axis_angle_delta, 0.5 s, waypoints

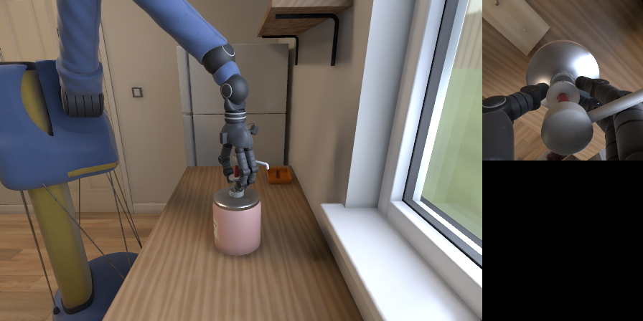R 417 -800 222, -1 0 -100, 12 -99 0, 36, tips 0 -30 177, 15 28 178, -15 27 178. Base. Camera 55 -1435 548, 48 81 -34, 86 -52 -1

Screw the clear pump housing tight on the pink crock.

position: 0.0 0.0 -0.3; rotation: 0.00 0.01 -1.00 39.6; gripper: 1.6; thumb: 0.0 3.0 -1.2; index: 0.0 -2.2 -0.7; middle: 0.0 -2.1 -0.8
base: 0.0 0.0 0.0
